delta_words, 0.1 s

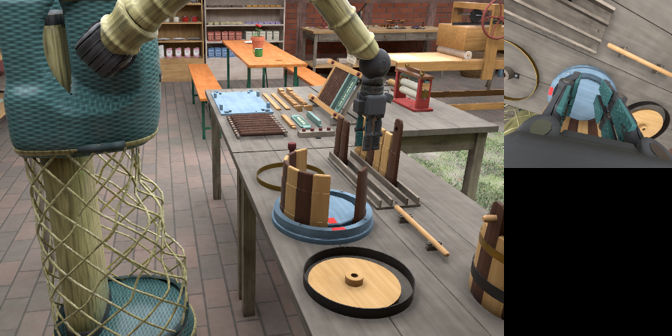R 345 439 1356, 0 100 0, 28 0 -96, 34. Base. Camera 666, 0 36 93, 100 -1 0

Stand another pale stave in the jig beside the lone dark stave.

R right 18 up 3 away 59 cw 18
